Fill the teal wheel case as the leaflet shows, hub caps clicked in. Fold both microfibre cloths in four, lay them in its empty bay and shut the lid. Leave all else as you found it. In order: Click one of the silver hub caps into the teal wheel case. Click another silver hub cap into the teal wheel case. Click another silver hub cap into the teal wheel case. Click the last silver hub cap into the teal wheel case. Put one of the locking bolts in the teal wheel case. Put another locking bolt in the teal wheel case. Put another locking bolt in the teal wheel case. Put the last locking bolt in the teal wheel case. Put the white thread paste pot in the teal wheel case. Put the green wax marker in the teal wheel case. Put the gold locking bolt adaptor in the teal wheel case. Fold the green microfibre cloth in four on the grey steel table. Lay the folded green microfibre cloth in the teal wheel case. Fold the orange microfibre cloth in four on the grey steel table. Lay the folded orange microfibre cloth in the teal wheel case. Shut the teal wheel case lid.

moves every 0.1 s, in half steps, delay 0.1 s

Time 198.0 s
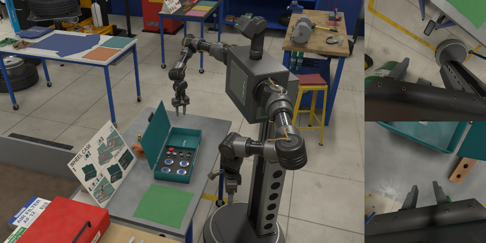C533 R492804746500600499406500466038e513695789 L548774524500600500502500600079e594686491

R423514570502522501500
R413516558500520500500e468500478
R412516549500518500500e460504470
R417514540502516501500
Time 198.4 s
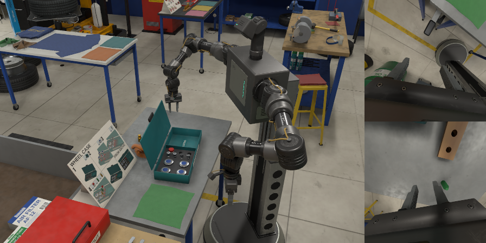C533 R478807762501600499401501483038e513694789 L548775524500600500502500600079e594686491

R435512532502512501500
R456508522500508500500
R479504511
hold
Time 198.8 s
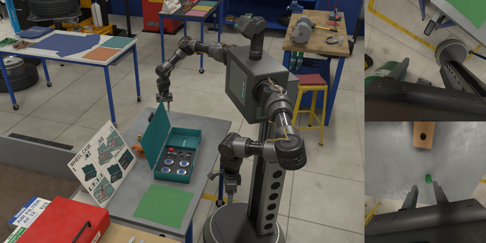C533 R464809768501600500400501492038e506697783 L548775524500600500502500600079e594686491

hold
hold
R497510501501500503500
R495520502501502503496
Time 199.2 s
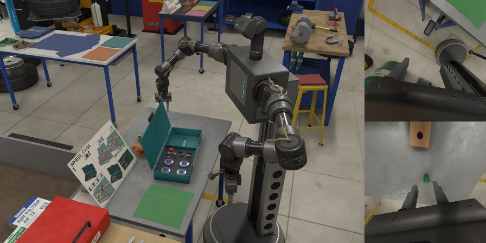C533 R464809769501600500400501493038e505697783 L548775524500600500502500600079e594686491

R495532502
R493538502501500503500
R495542502
R497538501
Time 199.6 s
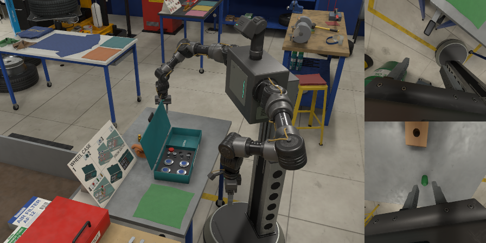C533 R462815769500600500400500493034e504701780 L548775524500600500502500600079e594686491

R500532500500500500500
R500520500
R500510500
hold
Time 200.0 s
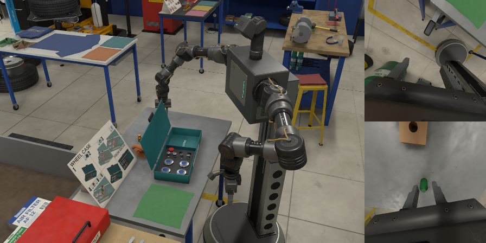C533 R462822769499600501400499493034e502705778 L548775524500600500502500600079e594686491

hold
hold
R500500500500500500466
hold
hold
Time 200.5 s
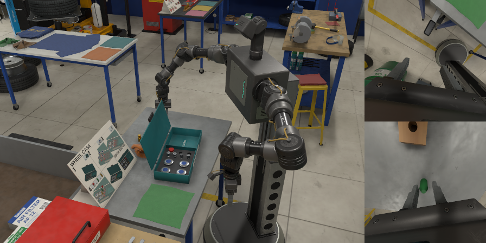C533 R462823769499600501400499493034e502705777 L548775524500600500502500600079e594686491

hold
hold
hold
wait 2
R502474501
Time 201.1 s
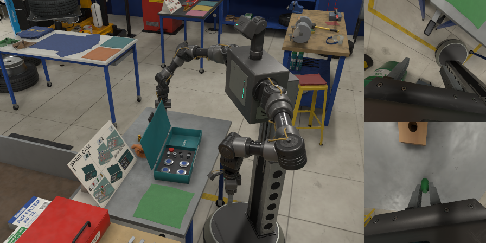C533 R462823769499600501400499493018e502705777 L548775524500600500502500600079e594686491

R504448499
R515422493498498499500
R533414486499496497500
R562430476499490497500
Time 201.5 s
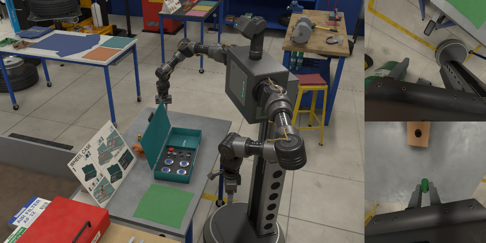C533 R464811768499600500400499492018e505699782 L548775524500600500502500600079e594686491

R587458466501486498500
R600478460501482498500
R599484455498482499500
R594486445498480499500
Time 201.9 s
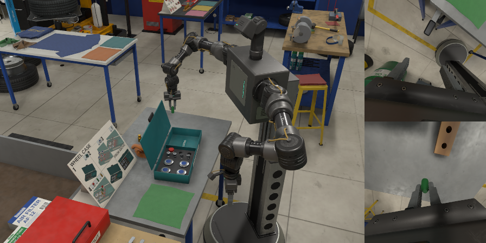C533 R481802761499600501402500482018e515693791 L548775524500600500502500600079e594686491

R585486431500480500500e505494504
R566490418501474498500
R547494406499468497500
R528498400499464497500
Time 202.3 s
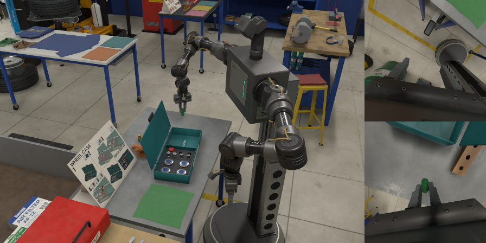C533 R497800747499600500406500465018e517692792 L548774524500600500502500600079e594686491

R514500392500464500500
R504502391500464500500
R500502389500464500500e405516397
R498500389500466500500
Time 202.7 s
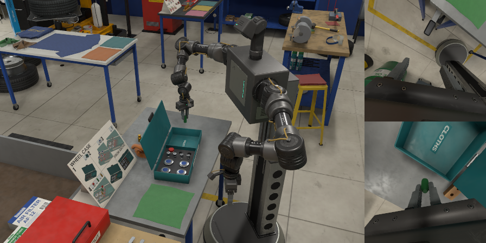C533 R500800724500600500418500442018e501696779 L548775524500600500502500600079e594686491

R498500389500466500500
R497502386498466499500
R496504388500466500500
R494504389500466500500e450508375
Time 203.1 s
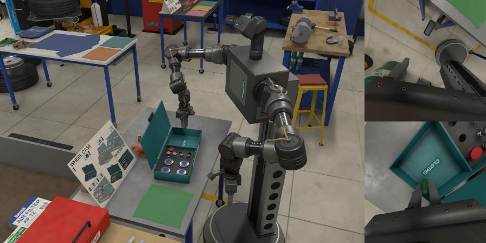C533 R499800701500600500435500424018e484700755 L548775524500600500502500600079e594686491

R490506392500466500500
R481508393500468500500
R476512396500470500500
R475520406498474499500
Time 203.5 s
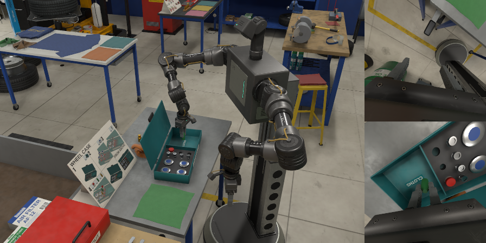C533 R496802679500600500455500411018e476702730 L548775524500600500502500600079e594686491

R477528422498476499500
R484536451
R492536480499494502500
R499526497
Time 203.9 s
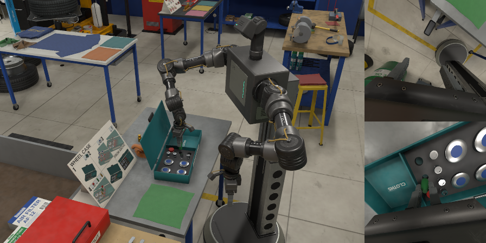C533 R492808665500600500467500406018e475706714 L548775523500600500502500600079e594686491

hold
hold
hold
hold
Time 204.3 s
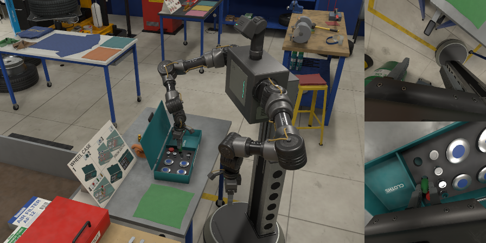C533 R492810665500600500468500405018e476708713 L548775524500600500502500600079e594686491

R499502502
R501506503
R501512503
R501514503
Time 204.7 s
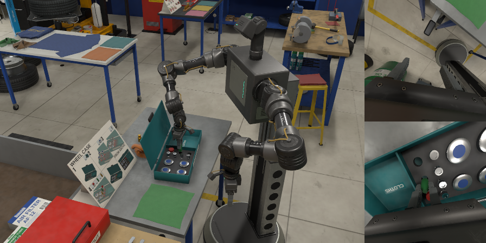C533 R492811665500600500467500405018e476709714 L548775524500600500502500600079e594686491

R499510502
R500506500
hold
hold
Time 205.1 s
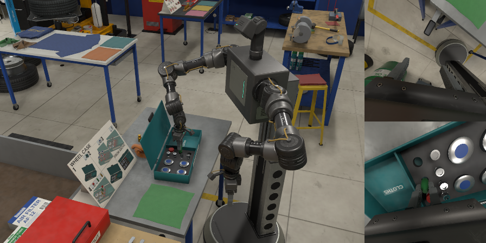C533 R492813665500600500467500405018e476710714 L548775524500600500502500600079e594686491

hold
R501502503
R501506503
R499508502
R500508500
R500508500
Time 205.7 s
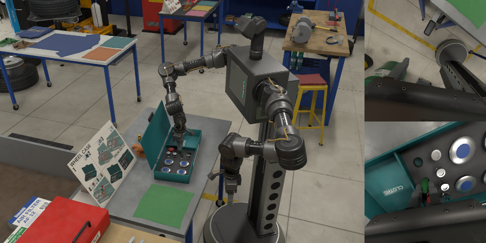C533 R492814665500600500467500405018e476711714 L548775524500600500502500600079e594686491

R500508500
R499508502
R501508503
R502508501
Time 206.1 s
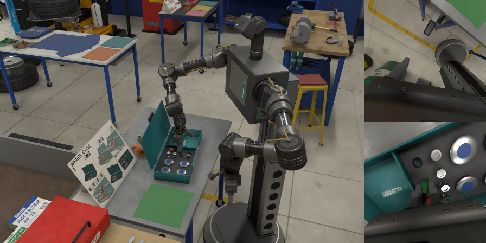C533 R492816665500600500467500405018e477712714 L548775524500600500502500600079e594686491

R501508503
R499508502
R499508502
R499510502
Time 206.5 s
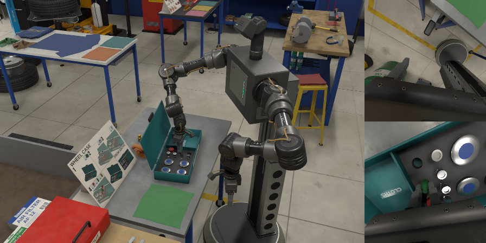C533 R492818665500600500467500405018e477714714 L548775524500600500502500600079e594686491

R502510501
R502508501
R501508503
R499508502
